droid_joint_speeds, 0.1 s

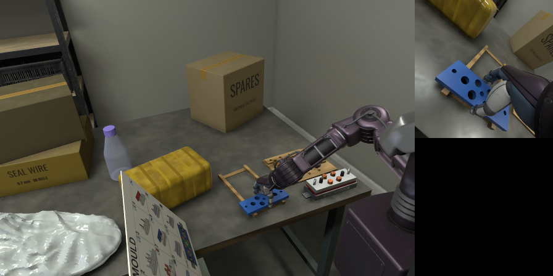R joints 106 5 -114 109 57 -65 101, 454 113 25, 0 0 -100, 96 27 0, 52, tips 13 7 105, 20 71 105, 5 71 105, -8 34 51, -17 33 46. Torso joints 480. Base. Camera -256 405 741, 84 -14 -52, -20 -98 -7

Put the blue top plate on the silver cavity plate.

[0.09, 0.04, 0.07, 0.01, 0.13, -0.01, -0.09, 0.54, 0.000, 0.000, 0.000, 0.000, 0.000, 0.000, 0.000, 0.000, 0.000, 0.000, 0.000, 0.000, 0.000, 0.000, 0.000, 0.000, 0.000, 0.000, 0.00]
